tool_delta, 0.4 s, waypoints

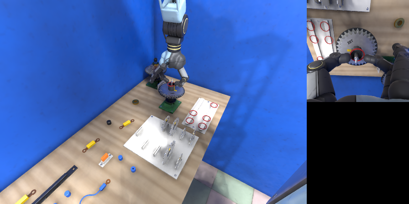R 85 451 659, 0 100 0, -83 0 55, 32, tips 0 -30 158, 30 100 174, 0 25 160, -30 100 173. Camera 597, -1 66 75, 100 1 0

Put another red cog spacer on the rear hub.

R497497502493498500485t500503499i500500500m500496498r500500500
